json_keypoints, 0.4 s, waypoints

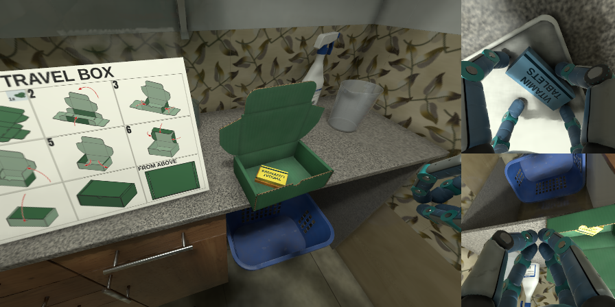R 318 -197 176, 41 0 -91, 52 82 24, 7, tips 0 -10 123, 10 0 127, 0 10 123, -10 0 123. L 206 734 17, 1 0 -100, -72 70 -1, 53, tips 0 34 123, 48 0 123, 0 -33 123, -48 0 123. Base. Head 12 42. Camera 157 17 356, 73 16 -67, 21 -98 0
{"right": {"points": [268.9, -197.7, 285.9, 310.8, -208.3, 173.2, 324.8, -186.4, 179.5], "thumb": [0.0, -10.0, 123.0], "index": [9.5, 0.0, 127.1], "middle": [0.0, 10.2, 123.4], "ring": [-10.3, 0.0, 123.4]}, "left": {"points": [205.1, 734.7, 137.2, 180.1, 759.9, 16.9, 232.7, 708.9, 17.6], "thumb": [0.0, 33.5, 123.0], "index": [48.2, 0.0, 122.9], "middle": [0.0, -33.1, 122.8], "ring": [-48.2, 0.0, 123.4]}, "base": [0.0, 0.0, 0.000], "head": [0.211, 0.733]}

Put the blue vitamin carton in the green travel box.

{"right": {"points": [268.9, -197.1, 286.1, 310.8, -207.9, 173.3, 324.9, -185.8, 179.7], "thumb": [0.0, -10.8, 123.1], "index": [9.5, 0.0, 126.7], "middle": [0.0, 10.1, 123.4], "ring": [-10.3, 0.0, 123.5]}, "left": {"points": [203.6, 734.8, 135.1, 186.7, 752.7, 14.9, 223.8, 716.7, 15.4], "thumb": [0.0, 27.3, 123.3], "index": [42.0, 0.0, 123.4], "middle": [0.0, -26.8, 123.2], "ring": [-40.2, 0.0, 123.2]}, "base": [0.0, 0.1, 0.000]}
